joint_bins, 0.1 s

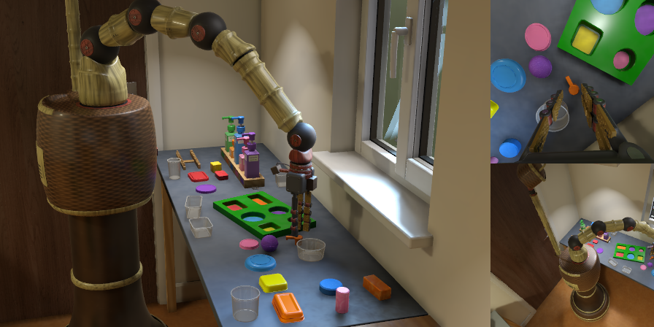R joints 50 62 26 50 1 43 -1, 505 -565 840, 0 1 -100, 76 65 1, 41. Torso joints 394. Camera -248 -2188 1633, 32 89 -32, 94 -34 0

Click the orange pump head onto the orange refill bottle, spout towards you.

128 129 128 128 128 128 128 79 128
